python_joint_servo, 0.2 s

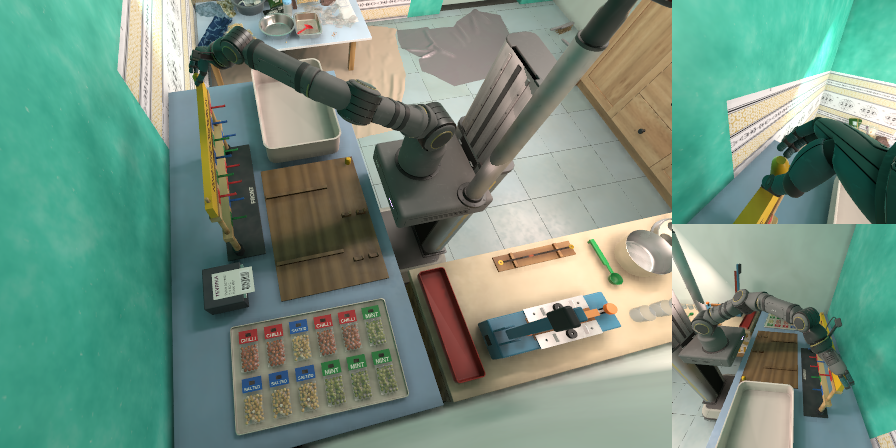R joints -9 57 -71 54 50 43 52, 677 -268 346, 59 6 -80, 17 -98 6, 36, tips 13 15 105, 18 64 106, 3 63 106. Torso joints 538. Base. Camera 492 569 1001, -13 -42 -90, -97 23 3
arm.servo_j([-0.155, 0.999, -1.237, 0.935, 0.875, 0.753, 0.907])
arm.gripper.move(0.036)
arm.move_thumb(0.013, 0.015, 0.105)
arm.move_index(0.018, 0.064, 0.106)
arm.move_middle(0.003, 0.063, 0.106)
torso.move(0.538)
base.move(0.000, 0.000, 0.000)

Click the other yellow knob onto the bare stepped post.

arm.servo_j([-0.191, 0.959, -1.255, 0.989, 0.861, 0.756, 0.890])
arm.move_thumb(0.013, 0.014, 0.105)
arm.move_middle(0.003, 0.064, 0.106)
